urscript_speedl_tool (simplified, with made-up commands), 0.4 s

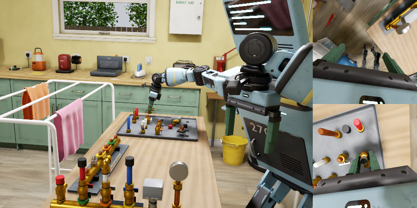R -25 475 1732, -24 97 3, 13 0 99, 24. L 224 233 611, 0 100 0, -50 0 87, 110. Base. Camera 556, 1 25 97, 100 -4 0

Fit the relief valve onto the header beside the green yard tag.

right: speedl(in_tool([0.020, -0.049, -0.049, 0.00, 0.00, 0.00]), a=5)
right: rq_move(223)
left: speedl(in_tool([0.000, 0.000, 0.000, 0.00, 0.00, 0.00]), a=5)
left: rq_move(0)
set_base([0.000, 0.000, 0.000])
